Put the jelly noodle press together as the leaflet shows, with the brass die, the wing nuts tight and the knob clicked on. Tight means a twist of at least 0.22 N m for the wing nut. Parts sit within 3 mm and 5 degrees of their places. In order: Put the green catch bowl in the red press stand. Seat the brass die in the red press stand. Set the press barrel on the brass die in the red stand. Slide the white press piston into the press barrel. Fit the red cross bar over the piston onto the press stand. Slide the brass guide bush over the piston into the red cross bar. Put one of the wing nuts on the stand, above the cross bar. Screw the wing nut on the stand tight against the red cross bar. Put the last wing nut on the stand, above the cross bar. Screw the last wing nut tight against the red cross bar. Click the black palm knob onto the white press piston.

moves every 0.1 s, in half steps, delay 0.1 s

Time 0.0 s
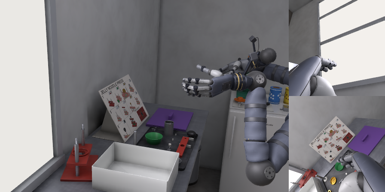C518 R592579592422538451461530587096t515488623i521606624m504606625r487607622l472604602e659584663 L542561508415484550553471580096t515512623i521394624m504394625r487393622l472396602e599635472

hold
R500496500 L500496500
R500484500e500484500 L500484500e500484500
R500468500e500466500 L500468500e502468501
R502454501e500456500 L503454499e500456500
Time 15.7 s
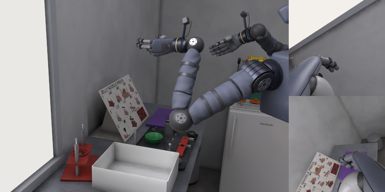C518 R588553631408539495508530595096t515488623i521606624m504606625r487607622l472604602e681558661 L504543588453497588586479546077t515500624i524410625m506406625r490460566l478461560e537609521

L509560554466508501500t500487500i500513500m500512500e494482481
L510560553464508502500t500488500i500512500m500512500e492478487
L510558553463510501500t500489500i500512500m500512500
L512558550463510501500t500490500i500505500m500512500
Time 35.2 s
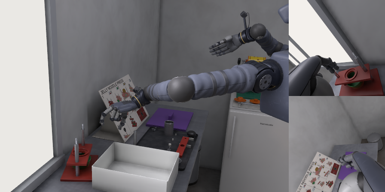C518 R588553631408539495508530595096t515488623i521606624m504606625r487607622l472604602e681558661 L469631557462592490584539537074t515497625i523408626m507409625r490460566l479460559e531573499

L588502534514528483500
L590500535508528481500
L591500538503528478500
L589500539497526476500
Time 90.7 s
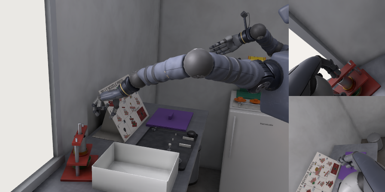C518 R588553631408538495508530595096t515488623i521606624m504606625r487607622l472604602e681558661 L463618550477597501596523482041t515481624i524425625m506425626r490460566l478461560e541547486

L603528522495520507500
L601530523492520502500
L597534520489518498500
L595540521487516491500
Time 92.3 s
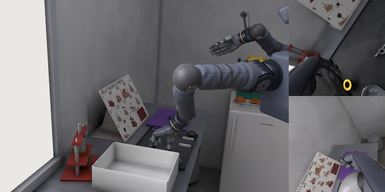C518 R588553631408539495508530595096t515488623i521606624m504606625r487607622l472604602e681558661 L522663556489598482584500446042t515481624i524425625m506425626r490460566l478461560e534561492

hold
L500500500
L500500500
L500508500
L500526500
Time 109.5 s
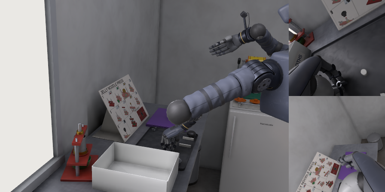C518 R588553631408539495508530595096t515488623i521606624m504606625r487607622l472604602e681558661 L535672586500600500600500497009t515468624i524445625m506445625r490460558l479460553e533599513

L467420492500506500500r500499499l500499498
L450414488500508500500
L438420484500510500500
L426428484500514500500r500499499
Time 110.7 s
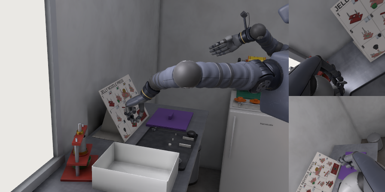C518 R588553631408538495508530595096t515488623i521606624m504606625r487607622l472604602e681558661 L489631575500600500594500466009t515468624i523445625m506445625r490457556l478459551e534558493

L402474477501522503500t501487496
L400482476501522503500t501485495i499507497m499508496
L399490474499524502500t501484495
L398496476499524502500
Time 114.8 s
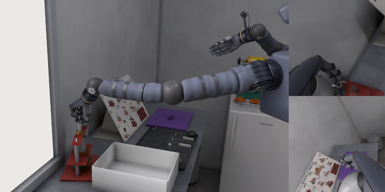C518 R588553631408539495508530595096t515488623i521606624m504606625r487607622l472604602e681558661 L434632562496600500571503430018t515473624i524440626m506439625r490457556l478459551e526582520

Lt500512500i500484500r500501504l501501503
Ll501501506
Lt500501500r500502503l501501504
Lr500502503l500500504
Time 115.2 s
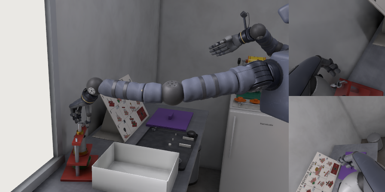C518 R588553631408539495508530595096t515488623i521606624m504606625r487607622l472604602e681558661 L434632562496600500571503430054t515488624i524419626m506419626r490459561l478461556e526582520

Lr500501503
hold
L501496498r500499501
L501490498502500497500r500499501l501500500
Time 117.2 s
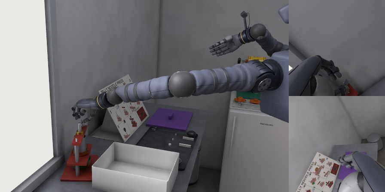C518 R589553632408538495508530595096t515488623i521606624m504606625r487607622l472604602e681558661 L433628561464592515585539466019t520468622i523434624m506434623r490460560l479460555e531568498

L460504495498490499500t492513502i500495501r500501503
L464510507498488499500t490509501r500500502l500500502
L469514517497488501500t489504500r500500502
L479516527497490501500t489498500l500500502
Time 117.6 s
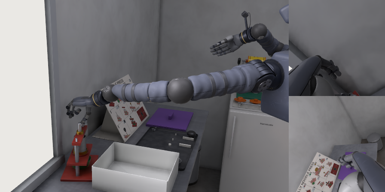C518 R589553631408538495507530595096t515488623i521606624m504606625r487607622l472604602e681558661 L427626562463592512588539473043t518486625i523429625m506429625r490461564l479461558e530575503

L491518530500490500500t492493499r500499502
L504518529500490500500t497490499
L515518525499492502500t503488500
L524514519502492501500t506488500
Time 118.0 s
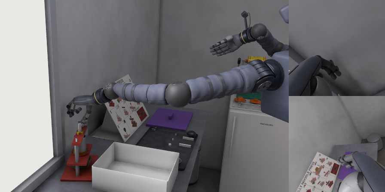C518 R589553631408538495507530595096t515488623i521606624m504606625r487607622l472604602e681558661 L428627566462592508590538479041t502485623i523429625m506429625r490460566l478461559e529580507

L530512509503490499500t509489501
R501500506 L532508500503490499500t513494501
L528504490503492499500t514500502
L519502479502490501500t514507503
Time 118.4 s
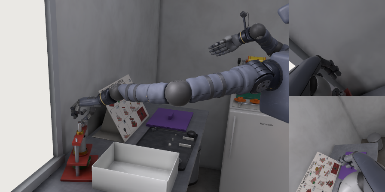C518 R588553631408539495507530595096t515488623i521606624m504606625r487607622l472604602e681558661 L432628564461592506591539484021t505465621i523429625m506429625r490460566l478461560e530577503

L506502473501490498500t511513503
R504500498 L491502470501490498500t512518504
L478506475501490498500t509520503
L467504487500488500500t503511501
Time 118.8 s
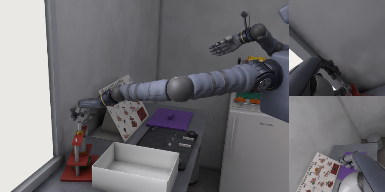C518 R589553631408538495508530595096t515488623i521606624m504606625r487607622l472604602e681558661 L432628559461592504591540491031t520475624i523429625m506429625r490460566l478461560e530573501

L464502500500488500500t496502500
R496500502 L469502513498490499500t495497500
L478502526500490500500t496494500
R501500503 L491500535500490500500
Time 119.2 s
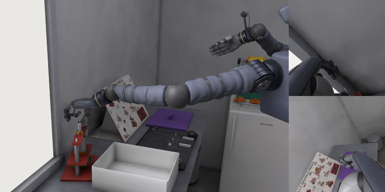C518 R588553631408539495508530595096t515488623i521606624m504606625r487607622l472604602e681558661 L425628559461592500592539498037t516481625i523429625m506429625r490460566l478461560e529581507

L504500537500492500500t500496500
L517500536502492501500t504496500
L527500531502490501500t507497500
L535498524502490501500t509500500
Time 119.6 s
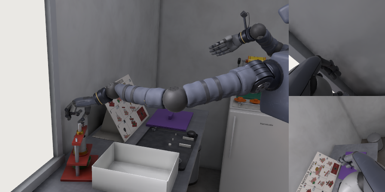C518 R588553631408539495507530595096t515488623i521606624m504606625r487607622l472604602e681558661 L426629564461592498592539504030t507474623i523429625m506429625r490460566l478461560e529586513

L540500513500490500500t510504501
L537504499500492500500t510509502
L528506480501490498500t507513503
R499500497 L513504463501490498500t503513502
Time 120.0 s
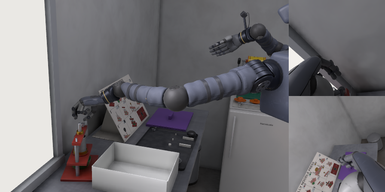C518 R588553632408538495508530595096t515488623i521606624m504606625r487607622l472604602e681558661 L433628565461592495591540510028t518471623i523429625m506429625r490460566l478461560e529585510

L498502457500490500500t500509501
L485500461498490499500
L476500471498490499500t497503500
L469502486500490500500t496500500
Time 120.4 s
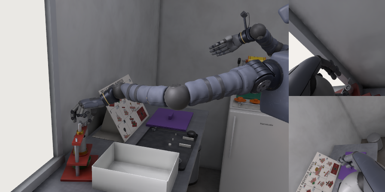C518 R588553631408538495508530595096t515488623i521606624m504606625r487607622l472604602e681558661 L432628557462592492591539517040t522484625i523429625m506429625r490460566l478461560e529582507

L466502501500490500500t495497500
L468502515499492502500t494494500
L475502526499492502500t496491499
L486502534500490500500t500489499
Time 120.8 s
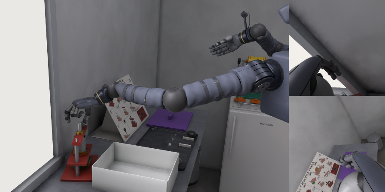C518 R588553631408538495507530595096t515488623i521606624m504606625r487607622l472604602e681558661 L426629557463592489589539523042t512485625i523429625m506429625r490460566l478461560e529588515

L500502539502490501500t503490499
L515500539501492503500t507492500
R502500504 L527498535501492503500t509495500e499502512
R504500505 L534496528502492501500t510499501
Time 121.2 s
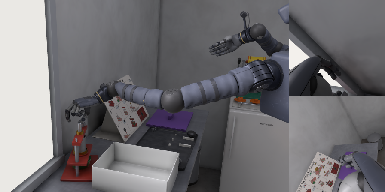C518 R588553631408539495507530595096t515488623i521606624m504606625r487607622l472604602e681558661 L426629562463592486587539529028t506472623i523429625m506429625r490460566l478461560e528591523

L539500517503492499500t510504502
L537504503501490498500t510510503
L527506485500490500500t508516504
R498500499 L515508467500490500500t505519504
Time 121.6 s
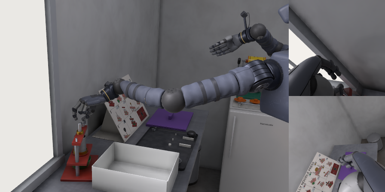C518 R589553632408538495508530595096t515488623i521606624m504606625r487607622l472604602e681558661 L433628563464592484585540536019t519463621i523429625m506429625r490460566l478461560e528590521

R498500496 L504510462499490497500t500523504
R498500496 L492512463499490497500t497525504
L479514471499490497500t494525503
R494500498 L468516483498492499500t492523502
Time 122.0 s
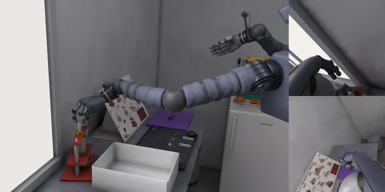C518 R589553631408538495508530595096t515488623i521606624m504606625r487607622l472604602e681558661 L433628556465592482582539542033t526477624i523429625m506429625r490460566l478461560e528589518

L463514497498492499500t492510501
L464520510496490499500t492503501
R490502500 L469524525496490499500t492495500
L479526531497490501500t494490500
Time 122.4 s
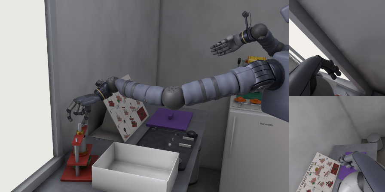C518 R590553631408538495507530595096t515488623i521606624m504606625r487607622l472604602e681558661 L428626556467593481579538548049t514493625i523429625m506429625r490460566l478461560e528590527

L486526531499490497500t502500500i500501500m500502500
L496524527508492488500t509497501i500503500m500504499r500500498l501500499
L507522522516492480500t511493501i500497500m500496500r499500500l501500500
R494502505 L515520520519490476500t513494501m500495500r500500501
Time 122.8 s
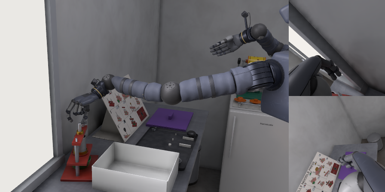C518 R589553631408538495507530595096t515488623i521606624m504606625r487607622l472604602e681558661 L427628560477596483579529555036t502482623i523430625m506431625r490460565l479461559e528589540

L523518513520490475500t514499501r500500501l500500501
L522516500522490474500t514504501
L517514492520492477500t514511503
L511510498511496488500t514517503
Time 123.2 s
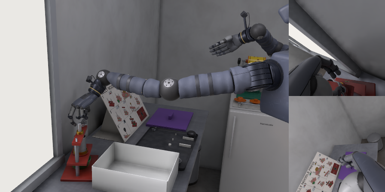C518 R588553631408538495507530595096t515488623i521606624m504606625r487607622l472604602e681558661 L432630559497600497578504563025t512466621i523426625m506426625r490460566l479461560e527585543

L504508505t512521504
R498502503 L502508508t509524504
Lt508526503
R497502505 Lt506527503
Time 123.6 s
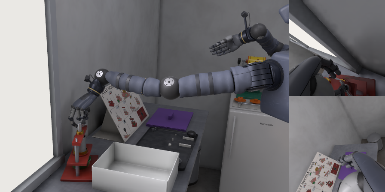C518 R589553631408538495507530595096t515488623i521606624m504606625r487607622l472604602e681558661 L433630558500600499577500564028t520469622i523426625m506426625r490460566l479461560e527584543

Lt504528502
Lt503529502
Lt501530501
Lt500531501
Lt499532501
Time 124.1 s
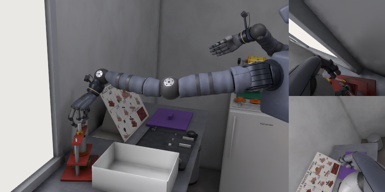C518 R588553631408538495507530595096t515488623i521606624m504606625r487607622l472604602e681558661 L432630557500600499577500564033t521473623i523426625m506426625r490460566l479461560e526584542

L505512518t498532501
L500506510499500502500t496507500
Lt496484500
L500498493t497479500
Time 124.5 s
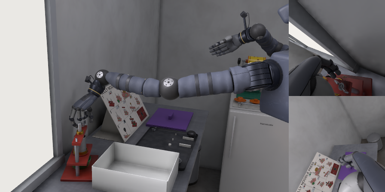C518 R588553632408539495508530595096t515488623i521606624m504606625r487607622l472604602e681558661 L433632561500600499577500563063t518503624i523426625m506426625r490460566l479461560e527584543

R500498493 Lt498484499
R499500497 L501498496
hold
L501500503
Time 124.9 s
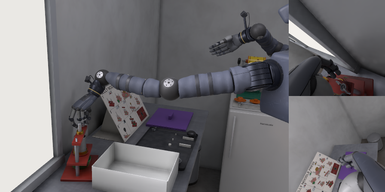C518 R588553631408539495508530595096t515488623i521606624m504606625r487607622l472604602e681558661 L433631559500600500577500564042t515482624i523426625m506426625r490460566l479461560e527585542

R503500502 L501500506t500499500
Lt500502500i500497500m500497500
L502496504499510502500t500505500i500494500m500494500
L502494511497526505500
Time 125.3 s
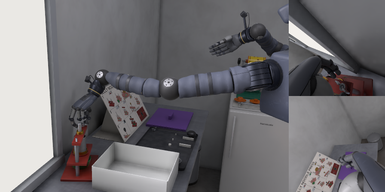C518 R588553631408539495508530595096t515488623i521606624m504606625r487607622l472604602e681558661 L433632560500600499577500564042t515482624i523425625m506425625r490460566l479461560e527585543

L503494521495534507500
L500496532495534507500t500499500i500502500m500502500
L490496537497534508500t501495500i500502500l500500499
L475498534498534506500t500498500i500501500m500501500
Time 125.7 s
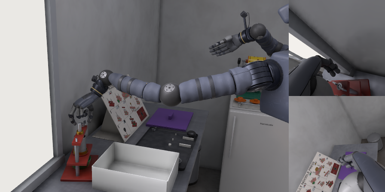C518 R588553631408539495507530595096t515488623i521606624m504606625r487607622l472604602e681558661 L433631564495600497589506545051t515486624i523420625m506420625r490460566l479461560e527589535

L468500519499534504500t500499500m500501500
L470500501500536500500t500494500i500503500m500503499r500500499
L485500490501536498500t500498500i500504500m500504500r499500500
L507500490501536498500t500495500i500503500m500503500r500500499e498502446
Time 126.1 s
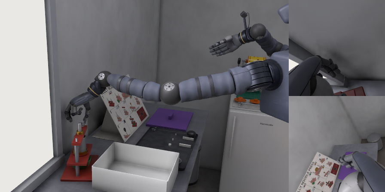C518 R588553632408539495508530595096t515488623i521606624m504606625r487607622l472604602e681558661 L427630568492600497598508520045t515482624i523422625m506423625r490460566l479461559e527587537

R501500498 L524500490500532500500t500501500m500500501r500500501e502508426
L530498489501524503500i500501500m500500501l500500501
L527498482502520504500m501500500
L521498476501522506500t498504501m500501500
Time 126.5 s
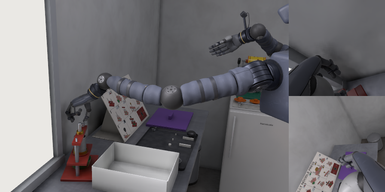C518 R588553631408539495507530595096t515488623i521606624m504606625r487607622l472604602e681558661 L430630566491600499600509497038t517478624i523425625m506425626r490460566l478461559e527589523

L512498472502522508500t497505501
L501496470504522512500t497505501
L491496474504522512500
L482496480502520511500t496503500
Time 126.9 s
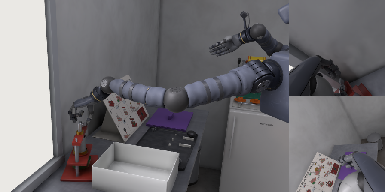C518 R588553632408539495507530595096t515488623i521606624m504606625r487607622l472604602e681558661 L432630562485599503597516480040t517481625i523426625m506426626r490460567l478461560e529585509

L477498487502516508500t496501499
L477500494501514506500t496499499
L491502496502504501500t497497499
L508502491499488497500t498495499
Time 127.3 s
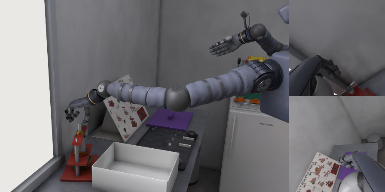C518 R588553631408538495508530595096t515488623i521606624m504606625r487607622l472604602e681558661 L428629559479598506592522468045t514486625i523426625m506426626r490460567l478461560e530585508

L527500499499480494500t499495500
L541500518498478492500t501497500
L535502538498478492500t502499500
L520504552498480492500t502500500
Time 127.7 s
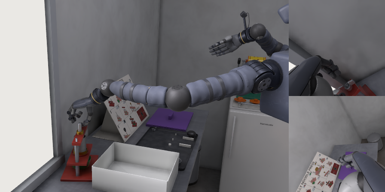C518 R588553631408539495507530595096t515488623i521606624m504606625r487607622l472604602e681558661 L433630560482598504596518479040t513481624i523426625m506426626r490460567l478461560e530583505

L494504552498480492500
L470502540498478492500
L459502521498478492500
L456502497499480494500
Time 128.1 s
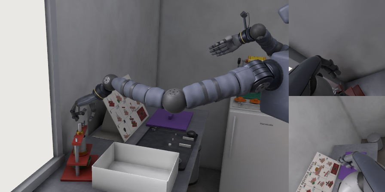C518 R588553631408539495508530595096t515488623i521606624m504606625r487607622l472604602e681558661 L433630569488599501599512495040t515481624i523426625m506426626r490460567l478461560e528590520

L475500483501488496500
L501500481501500496500
L516500480500510500500
L525500481498516503500
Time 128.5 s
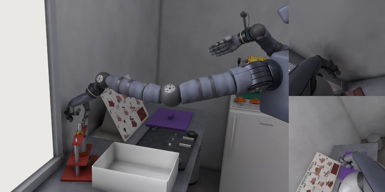C518 R588553632408539495508530595096t515488623i521606624m504606625r487607622l472604602e681558661 L428631568493600500600507503039t516480624i523426625m506426626r490460567l478461560e527588531

L526498476498520506500
L521498473500522507500t496502500
L510496471503524509500t495502500
L500496471504524512500
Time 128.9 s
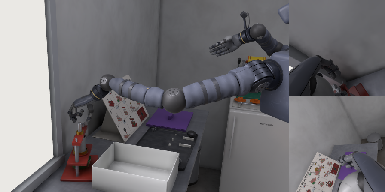C518 R588553632408539495508530595096t515488623i521606624m504606625r487607622l472604602e681558661 L432630564489599500599511489039t517480624i523426625m506426626r490460567l478461560e529589516

L491496474502524511500
L480496479502522511500t496502500
L477496487502518508500t496501500
L477498494501514506500t496499500
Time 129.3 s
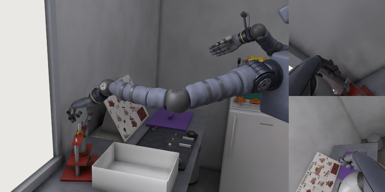C518 R588553631408538495507530595096t515488623i521606624m504606625r487607622l472604602e681558661 L430630560481598505594519473042t516483624i523426625m506426626r490460567l478461560e530586507

L484500499502510504500
Lt497496500
hold
Lt500495500
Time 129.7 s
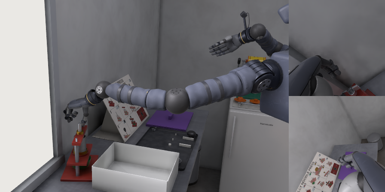C518 R588553631408539495508530595096t515488623i521606624m504606625r487607622l472604602e681558661 L427630559479598507592522467043t513484625i523426625m506426626r490460567l478461560e530587509

Lt501495500
L506500499500494500500
L514500493499486497500t502495499
L528500502499480494500t503496499
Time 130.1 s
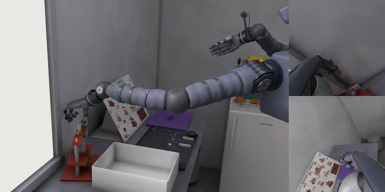C518 R588553631408539495508530595096t515488623i521606624m504606625r487607622l472604602e681558661 L428630559479598507592522468040t512481625i523426625m506426626r490460567l478461560e530586508

L541500518498478492500t502500500e499480487
L537502538497478491500t501503500e497506515
L519502550497480491500e493534549
L494504552500480490500
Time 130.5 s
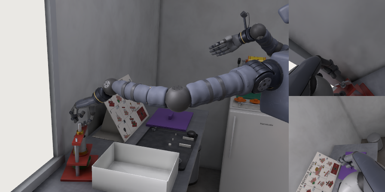C518 R588553631408538495508530595096t515488623i521606624m504606625r487607622l472604602e681558661 L435630562483599502597517483038t514479624i523426625m506426626r490460567l478461560e530584507

L469504542500478490500
L457502521500478493500
L456500497499480494500
L476500481
